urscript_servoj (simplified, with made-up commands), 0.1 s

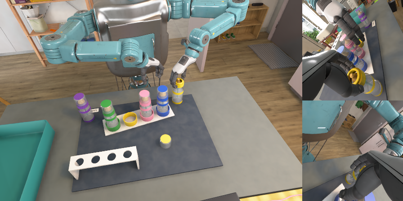R joints 106 25 -94 101 121 -60 -47, 401 11 182, 0 0 -100, -43 90 0, 63, tips 15 7 124, 21 86 125, 4 86 125. L joints 108 59 -104 128 83 -46 12, 425 139 145, 0 0 -100, -50 87 0, 43, tips 15 -18 124, 22 -76 125, 4 -76 125. Torso joints 259. Base. Camera 1061 -136 734, -68 14 -72, 25 97 -5
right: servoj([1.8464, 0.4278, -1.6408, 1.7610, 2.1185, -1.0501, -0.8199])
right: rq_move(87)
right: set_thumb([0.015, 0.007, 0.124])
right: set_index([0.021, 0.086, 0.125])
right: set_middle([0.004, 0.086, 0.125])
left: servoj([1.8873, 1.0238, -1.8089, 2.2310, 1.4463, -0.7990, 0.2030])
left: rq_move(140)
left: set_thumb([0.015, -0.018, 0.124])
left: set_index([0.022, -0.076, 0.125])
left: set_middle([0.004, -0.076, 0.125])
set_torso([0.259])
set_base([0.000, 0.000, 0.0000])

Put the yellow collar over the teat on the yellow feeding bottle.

right: set_thumb([0.015, 0.008, 0.124])
left: servoj([1.8720, 1.0227, -1.8144, 2.2294, 1.4256, -0.7890, 0.2078])
left: rq_move(178)
left: set_thumb([0.018, -0.056, 0.112])
left: set_index([0.020, -0.050, 0.118])
left: set_middle([0.005, -0.062, 0.122])
